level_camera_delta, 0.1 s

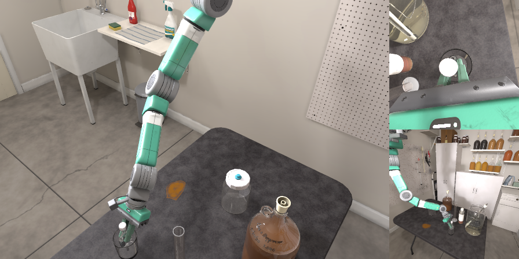R -223 912 561, -31 86 -40, -79 0 61, 15. Camera 1011, 1 63 78, 100 -1 0

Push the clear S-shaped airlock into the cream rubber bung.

R500498500500500500485
